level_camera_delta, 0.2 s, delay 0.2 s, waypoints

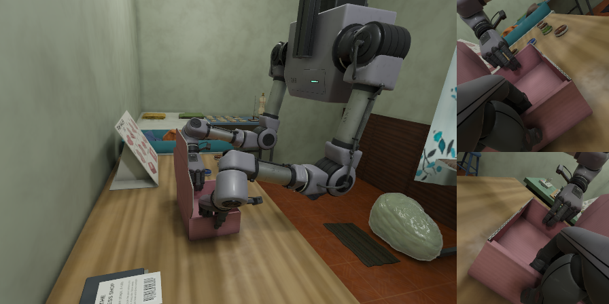R -93 427 847, 4 99 -13, 33 -13 -94, 4, tips 14 32 124, 21 51 123, 5 51 122, -12 43 56, -28 41 51. L -13 431 619, -7 99 11, 33 12 -93, 3, tips 15 -44 123, 22 -62 125, 5 -62 125, -12 -44 56, -28 -40 51. Base. Camera 1256, 2 31 95, 100 -6 0

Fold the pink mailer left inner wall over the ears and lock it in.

R502503502500500500496t505529488i498481489m500485491r500499500l500500500 L502518501500499496497t504472485i499514495m500514493r500500501l500500501 B500500500
